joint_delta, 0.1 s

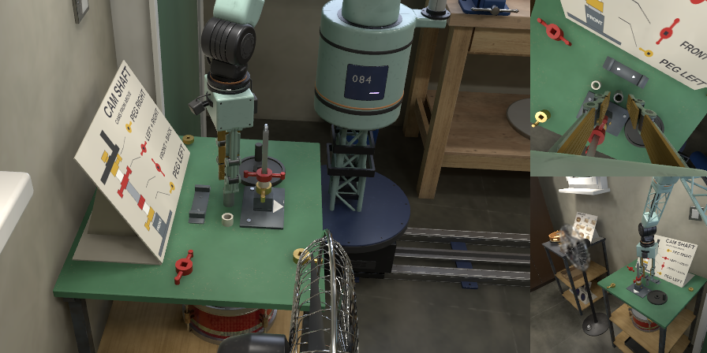R joints 28 47 101 -1 32 43, 724 -377 81, 0 0 -100, -95 -32 0, 44. Torso joints 153. Camera 1955 -280 979, -81 -1 -59, -3 100 3

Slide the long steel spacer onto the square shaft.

R500509499501493499500
